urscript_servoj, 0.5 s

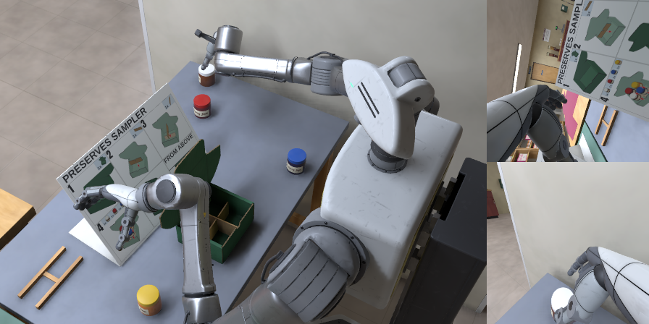R joints 42 44 -38 55 17 -56 110, 814 -559 110, 45 12 -88, 26 -97 0, 46, tips 12 8 134, 16 94 136, 7 47 80, -11 43 71. L joints 23 13 -34 119 -29 -97 7, 603 199 232, 30 58 -76, -95 24 -19, 104, tips 8 16 130, 25 -119 131, 6 -119 132, -11 -120 128. Torso joints 771. Base. Camera -71 706 1354, 33 -56 -76, -86 -51 0
servoj([0.7310, 0.7595, -0.6559, 0.9533, 0.3039, -0.9822, 1.9131]) # right
rq_move(142) # right
set_thumb([0.012, 0.008, 0.134]) # right
set_index([0.016, 0.094, 0.136]) # right
set_middle([0.007, 0.047, 0.080]) # right
set_ring([-0.011, 0.043, 0.071]) # right
servoj([0.3970, 0.2265, -0.5965, 2.0723, -0.5089, -1.6863, 0.1182]) # left
rq_move(0) # left
set_thumb([0.008, 0.016, 0.130]) # left
set_index([0.025, -0.119, 0.131]) # left
set_middle([0.006, -0.119, 0.132]) # left
set_ring([-0.011, -0.120, 0.128]) # left
set_torso([0.771])
set_base([0.000, 0.000, 0.0000])

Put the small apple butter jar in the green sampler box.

servoj([0.7527, 0.6821, -0.6833, 0.7719, 0.2717, -0.8560, 1.9258]) # right
rq_move(141) # right
set_thumb([0.008, 0.015, 0.130]) # left
set_base([0.000, 0.000, 0.0002])
